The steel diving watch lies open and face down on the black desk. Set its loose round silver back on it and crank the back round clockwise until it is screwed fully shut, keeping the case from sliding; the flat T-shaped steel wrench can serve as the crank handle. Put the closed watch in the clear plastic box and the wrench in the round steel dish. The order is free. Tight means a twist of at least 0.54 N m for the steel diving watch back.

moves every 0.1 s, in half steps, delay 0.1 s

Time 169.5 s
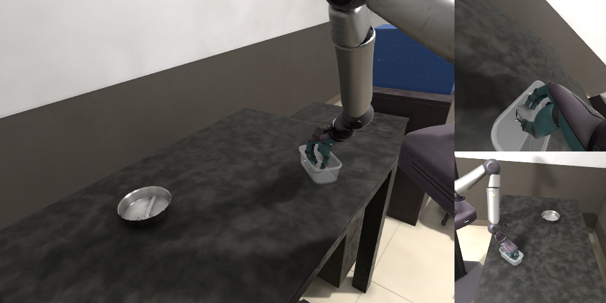C529 R561628449500600501453499588028t515525624i523569625m506567624r490540566l478539560e552499391

R516506498497484500500m500504503
R513508498499490498500i501500500
R513508498
R510508497499498498500m500505503
hold
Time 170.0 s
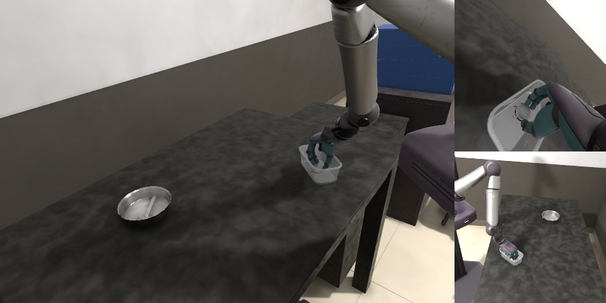C529 R562628449500600501448499585028t515525624i524569625m507568625r490540566l478539560e553499394

Ri499499500m499505503
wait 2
R504500499
R502494499
R497492502497506500500i500498499m500505503
R492494506498510501500m500505502
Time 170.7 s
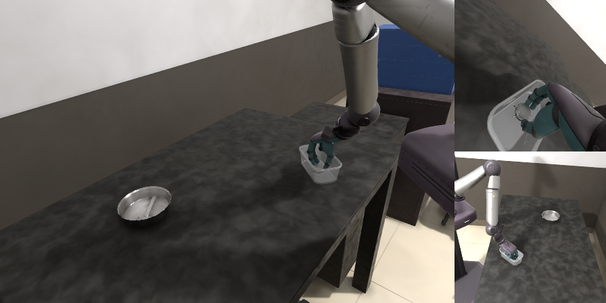C529 R562627449500600500448500586029t515525624i523568625m506570627r490540566l478539560e554498394

R489496508500512500500
R489500508500510500500i500501500m500501500
R491504504500508500500m500498499
R497506502m500496498
R502508499
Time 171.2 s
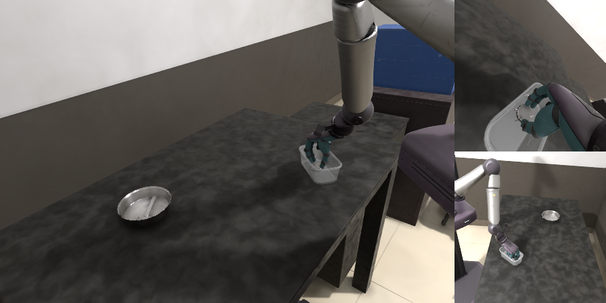C529 R560627450500600500454500589030t515525624i523568625m506572627r490540566l478539560e554498393

R503506498
R506504498m500499499
R509502499
R514502500m500499499
R517502500t500503500m500498500e497508502
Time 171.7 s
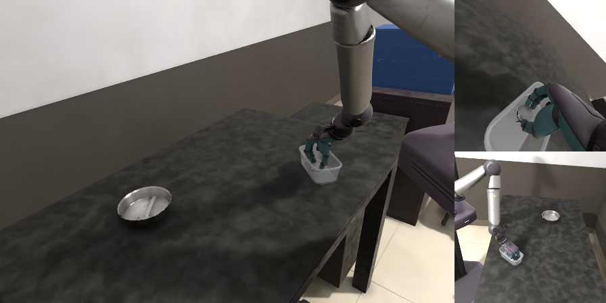C529 R560628450500600500455500589029t515525624i523568625m506569625r490540566l478539560e553499393

R517502500t500507499i500498500m500496499r500500498l501500498
R516500498r500500497
R514502500l501500497
R512500499t500506499m500496499r500500497
R509496499t500504499r500500497l500500498
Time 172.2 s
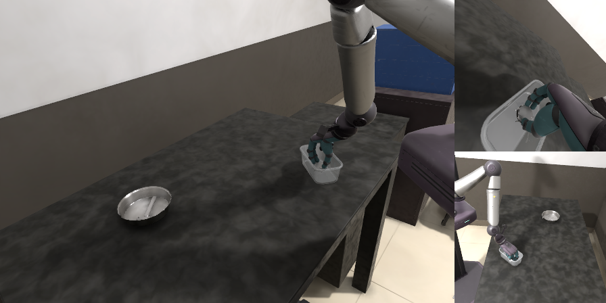C529 R563628451500600500454500589025t515528624i524567625m506569625r490540563l479539557e553499394

R505490497t500501500i499500500m500498500r500500497l500500498
R501488494500496500500t500499500i500501500r500501498l500501498
R497488490500492500500t500498500m500499500
R499492488500488500500i501500500r500501501l500500501
R499496488500488500500t500496500i500501500m500502500r500500503l500499503
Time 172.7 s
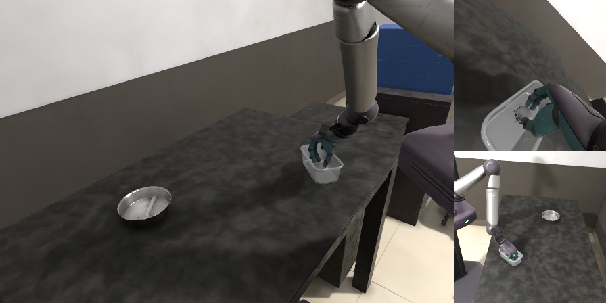C529 R563626450501600500452500588024t515529624i523568625m506567625r490541560l479540554e554497394

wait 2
Rr500500502l500500502
hold
Rr500500502
R502498499501500502500r500500502l501500501
R504500502503500500500
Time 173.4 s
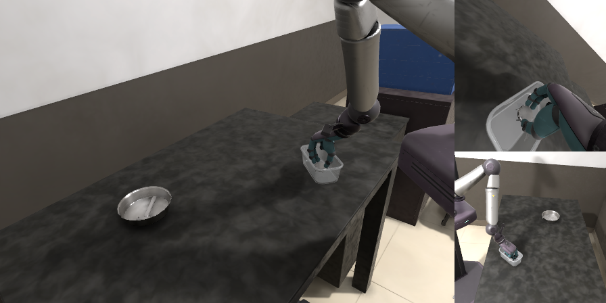C529 R563626449500600500448500586028t515525624i523569625m506569625r490540565l478539559e555497394

R506502505507500500500
R505504504
R503508500
R502508499500500500500
R502510499
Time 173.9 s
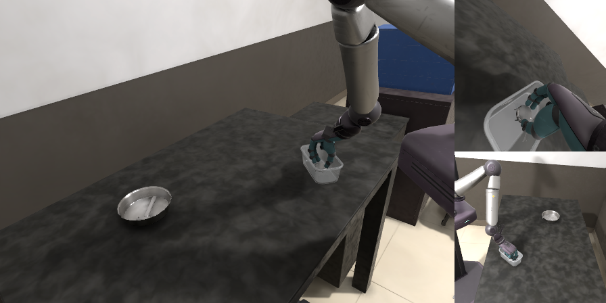C529 R563627450501600503448498586028t515525624i523569625m506569625r490540566l479539559e553500393

R502512499496502498500
R503514498495502496500t500500501
R505518497494504495500
R505522494494504495500m501502503
R505526494494506495500
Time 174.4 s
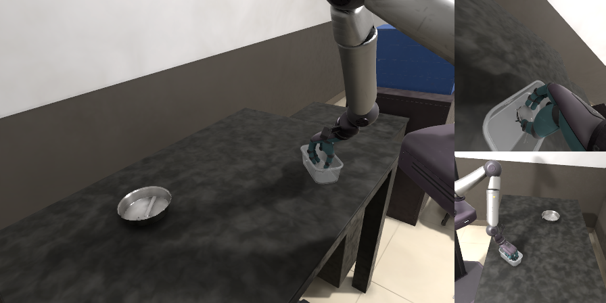C529 R563628450502600501450500586028t515524625i523569625m506567622r490540566l479539559e553500394

R507530493494506495500
R507532493492506496500m500504505
R509534491492506496500t501503500m500505506
Rm500506507
Rt502505500m500507508
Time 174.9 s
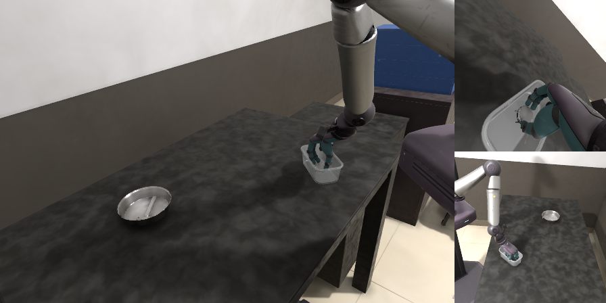C529 R563628450503600500454502589030t514522625i523569625m506566621r490540566l479539559e554499394

R510534490495502496500t502505499
Rt502506499m500508508
Rm500509509
Ri498493501
hold
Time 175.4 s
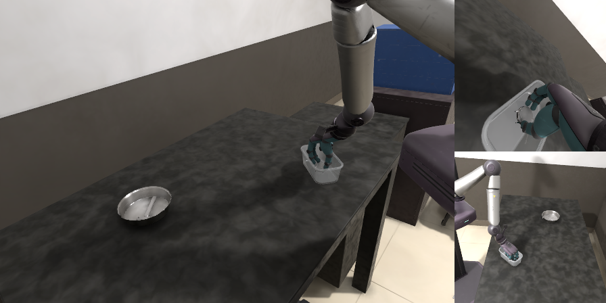C529 R562628451503600500454501589028t514523624i523568625m506565622r490540566l479539559e553499394

Rt502506499m500510508
Ri498493498
Ri498490497
Ri498488496
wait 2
Ri501500500
Ri502500500
Ri503499501
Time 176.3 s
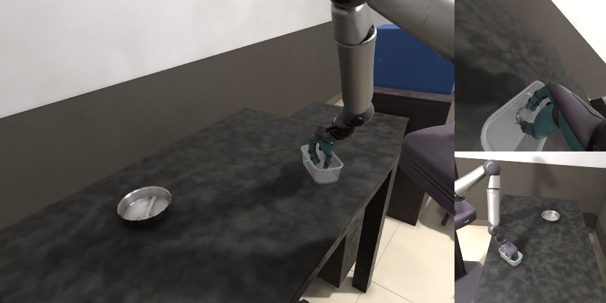C529 R562628451503600500454501589026t514523624i521563625m506564623r490540566l479539559e553499394

hold
Ri501497500
Ri499495499
hold
R514536488492502496500
R514536488494506495500
R514536488494510495500
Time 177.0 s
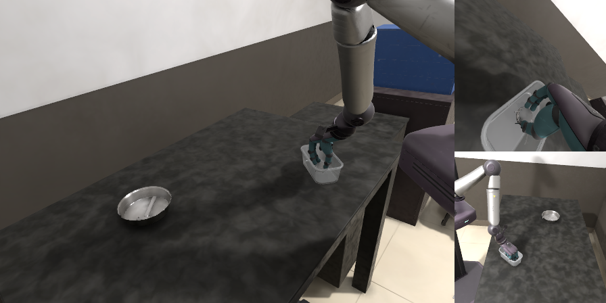C529 R562628451503600500455501589026t514523624i522563626m506564623r490540566l479539559e553499393

R515536487494512495500
R515536487494514495500
R515536487494514495500
R515536487494514495500
R514536488494512495500
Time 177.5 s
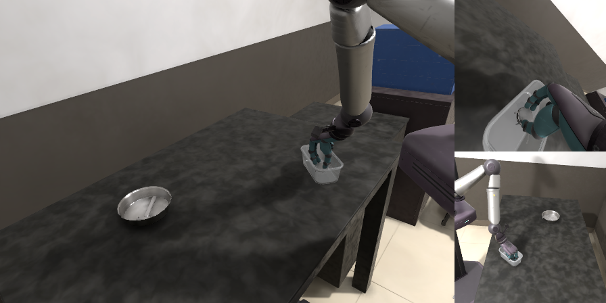C529 R563628450504600500463501593023t514525624i522563626m506563623r490540566l479539559e552499390

R512536489
hold
Ri498500499
Ri496499498
hold
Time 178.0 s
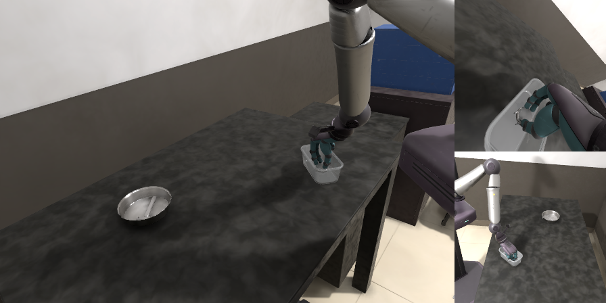C529 R563628450504600500467501594022t515526624i522563625m506563623r490540566l479539559e551499389

Ri496498499
R515534490494502495500i498497500
R515534490495504493500i501497501
R517534490497506492500
R519534489496508491500i504500502
